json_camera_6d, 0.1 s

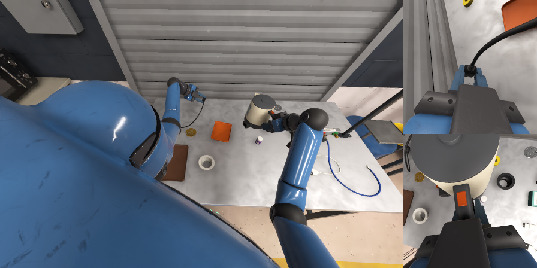R 309 -39 677, -20 3 98, 94 -27 20, 24. L 7 -234 962, 72 21 66, -39 91 14, 26. Base. Head 43 54. Camera 1609, 0 -58 -81
{"right": {"position": [0.309, -0.039, 0.677], "rotation": [-0.268, -0.963, -0.029, 0.942, -0.268, 0.202], "gripper": 0.024}, "left": {"position": [0.007, -0.234, 0.962], "rotation": [0.571, 0.363, -0.737, -0.394, 0.908, 0.142], "gripper": 0.026}, "base": [0.000, 0.000, 0.000], "head": [0.753, 0.951]}

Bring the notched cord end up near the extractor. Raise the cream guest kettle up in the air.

{"right": {"position": [0.292, -0.064, 0.674], "rotation": [-0.236, -0.971, -0.042, 0.953, -0.239, 0.185], "gripper": 0.000}, "left": {"position": [0.016, -0.236, 0.945], "rotation": [0.528, 0.246, -0.813, -0.274, 0.955, 0.111], "gripper": 0.000}, "base": [0.000, 0.000, 0.000], "head": [0.751, 0.950]}
